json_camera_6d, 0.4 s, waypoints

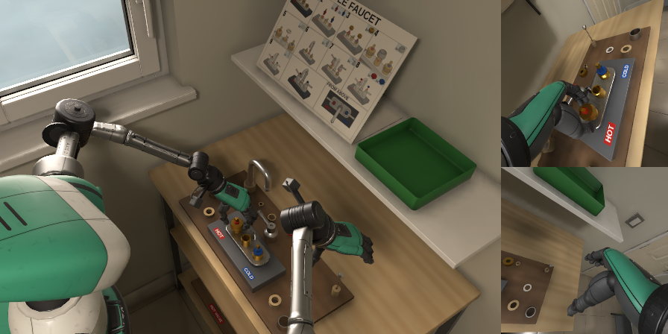R 185 192 1073, -2 69 73, 95 -21 23, 96, tips 15 -12 123, 21 106 124, 4 106 125, -13 107 122, -28 104 102. L -41 159 1426, -2 69 72, -98 -15 12, 41, tips 15 -18 125, 24 -75 125, 7 -75 126, -10 -40 64, -21 -39 58. Base. Camera 1237, 2 -69 -73
{"right": {"position": [0.185, 0.192, 1.073], "rotation": [-0.310, -0.697, 0.647, 0.951, -0.213, 0.226], "gripper": 0.096, "thumb": [0.015, -0.012, 0.123], "index": [0.021, 0.106, 0.124], "middle": [0.004, 0.106, 0.125], "ring": [-0.013, 0.107, 0.122], "little": [-0.028, 0.104, 0.102]}, "left": {"position": [-0.041, 0.159, 1.426], "rotation": [-0.192, 0.704, -0.683, -0.981, -0.152, 0.119], "gripper": 0.041, "thumb": [0.015, -0.018, 0.125], "index": [0.024, -0.075, 0.125], "middle": [0.007, -0.075, 0.126], "ring": [-0.010, -0.040, 0.064], "little": [-0.021, -0.039, 0.058]}, "base": [0.000, 0.000, 0.000]}

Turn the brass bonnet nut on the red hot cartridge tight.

{"right": {"position": [0.185, 0.193, 1.073], "rotation": [-0.310, -0.697, 0.647, 0.951, -0.213, 0.225], "gripper": 0.096, "thumb": [0.015, -0.012, 0.123], "index": [0.021, 0.106, 0.124], "middle": [0.004, 0.106, 0.125], "ring": [-0.013, 0.107, 0.122], "little": [-0.028, 0.104, 0.102]}, "left": {"position": [-0.041, 0.160, 1.424], "rotation": [0.332, 0.680, -0.654, -0.943, 0.229, -0.240], "gripper": 0.042, "thumb": [0.015, -0.019, 0.125], "index": [0.024, -0.074, 0.125], "middle": [0.007, -0.075, 0.126], "ring": [-0.010, -0.040, 0.066], "little": [-0.021, -0.039, 0.059]}, "base": [0.000, 0.000, 0.000]}
